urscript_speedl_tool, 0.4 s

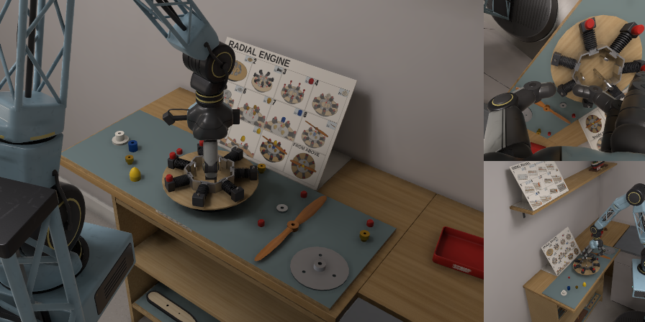R -63 796 1072, -1 100 0, -5 0 100, 27, tips 0 -26 158, 30 122 159, 0 24 160, -30 125 157. Base. Camera 1844, 1 59 81, 100 -1 0

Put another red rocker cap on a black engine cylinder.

speedl(in_tool([-0.219, -0.076, 0.053, 0.00, 0.00, 1.35]), a=5)
rq_move(210)
set_thumb([0.000, 0.000, 0.000])
set_index([0.000, 0.000, 0.000])
set_middle([0.000, 0.000, 0.000])
set_ring([0.000, 0.000, 0.000])
set_base([0.000, 0.000, 0.000])
